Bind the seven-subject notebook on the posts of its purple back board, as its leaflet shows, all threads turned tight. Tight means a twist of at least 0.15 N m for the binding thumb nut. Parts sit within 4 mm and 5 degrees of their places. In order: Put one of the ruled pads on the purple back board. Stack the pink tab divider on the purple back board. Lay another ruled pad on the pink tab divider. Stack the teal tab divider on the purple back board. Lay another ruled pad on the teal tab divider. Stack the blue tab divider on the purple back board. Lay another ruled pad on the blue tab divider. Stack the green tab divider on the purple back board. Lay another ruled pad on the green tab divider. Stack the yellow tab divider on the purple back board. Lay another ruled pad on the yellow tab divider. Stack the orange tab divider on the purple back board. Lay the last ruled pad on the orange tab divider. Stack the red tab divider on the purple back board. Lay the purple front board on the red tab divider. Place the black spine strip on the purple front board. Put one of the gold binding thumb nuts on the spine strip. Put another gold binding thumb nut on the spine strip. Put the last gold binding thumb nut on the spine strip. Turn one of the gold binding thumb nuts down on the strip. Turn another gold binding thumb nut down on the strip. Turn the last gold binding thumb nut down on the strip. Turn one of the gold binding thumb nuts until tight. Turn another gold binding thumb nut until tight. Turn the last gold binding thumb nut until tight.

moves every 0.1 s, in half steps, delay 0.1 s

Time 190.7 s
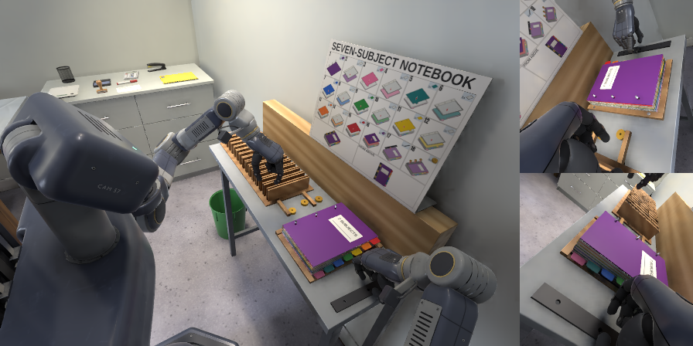C536 R562650330500600500459500591017t517524606i517569607m506543573r490540565l478539559e544641253 L505622399500600500405500533022t515479625i515428625m506456574r490460566l478461560e425618434

hold
hold
hold
R498504498
R498510498
R499516496
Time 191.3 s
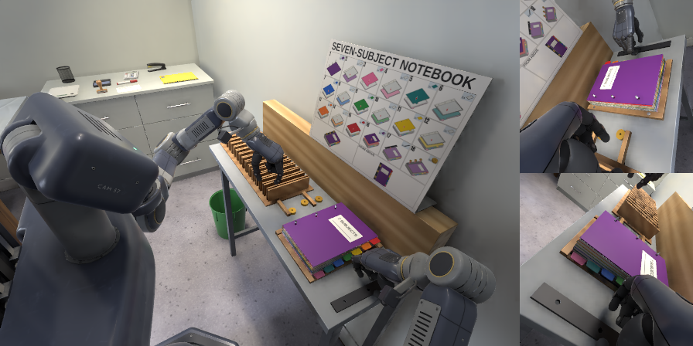C536 R562650330500600500460500591023t516520606i517573608m506544575r490540566l479539559e544641253 L505622399500600500405500533022t515479625i515428625m506456574r490460566l478461560e425618434

R501518496
R501516496
R501512496
R500506498
hold
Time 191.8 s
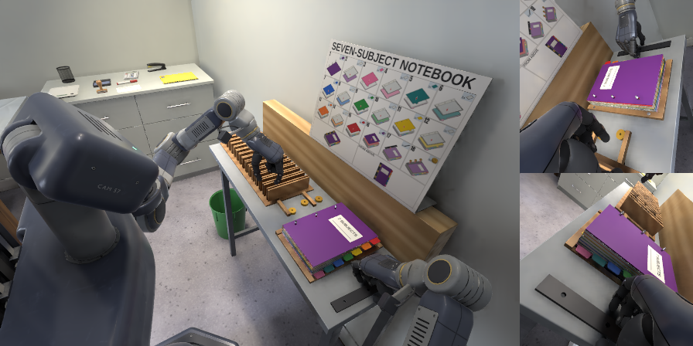C536 R563655330500600500459499591023t516520606i517573607m506544575r490540566l479539559e543644252 L505622399500600500405500533022t515479625i515428625m506456574r490460566l478461560e425618434

hold
Rt501505500i500495500
hold
R498504498
Ri500496501
R498504500i500496501
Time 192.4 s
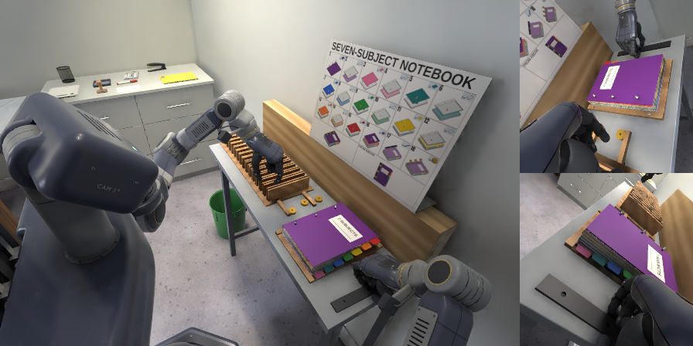C536 R563655330500600500460499591017t517524606i517569607m506544575r490540566l479539559e543644252 L505622399500600500405500533022t515479625i515428625m506456574r490460566l478461560e426618434

Rt500502501i500496501
Rt501503500i501496500
R498506498t501504500i501496500
Rt501504500i501496501
R498504498t500499500i500500501
Rt500502499i500498499m500500499r500500499l500500499
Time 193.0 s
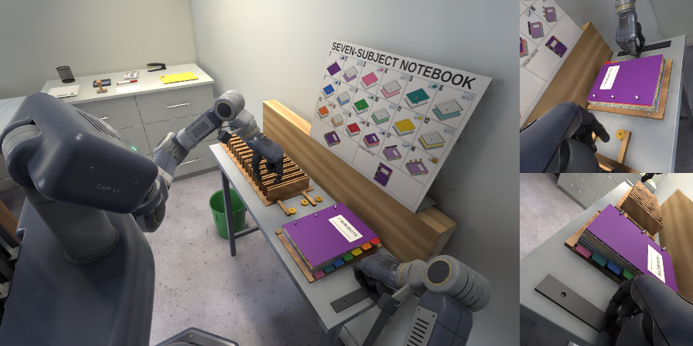C536 R563655330500600501460499591011t517528606i518563607m506544575r490540566l479539559e543644252 L505622399500600500405500533022t515479625i515428625m506456574r490460566l478461560e426618434

Rt500505498i500496498m500500497r500500497l500500497
Rt501507498i501495498l501500497
Rt501505498i501494498m500500497r500500497
Rm500500497r500500497l501501498
Rm500500497l501501498
Rt500504498m500500497r500500497l500500498
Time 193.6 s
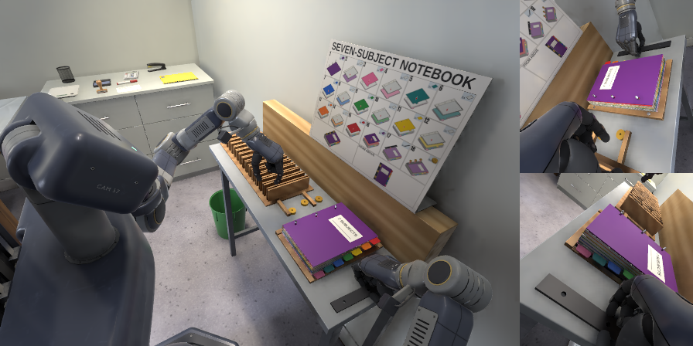C536 R563655330500600501460499591010t517529606i518564607m506544570r490540562l479539556e543644252 L505622399500600500405500533022t515479625i515428625m506456574r490460566l478461560e426618434

R498506500m500500497r500500497l500500498
hold
Rm500500497r500501498l500501498
R498504500
Rm500500497r500501498l500501498
